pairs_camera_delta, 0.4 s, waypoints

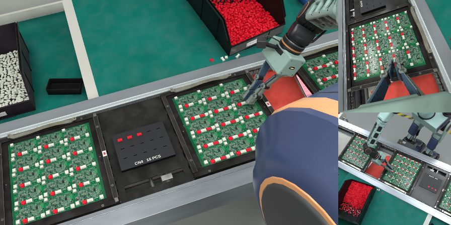R 239 -47 1091, -43 68 60, -31 -73 61, 8. Base. Camera 898, -6 -62 -78

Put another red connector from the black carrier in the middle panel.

position x=-1 y=-1 z=+3 grip=-2 | base forward=+0 left=+0 turn_left=+0.0
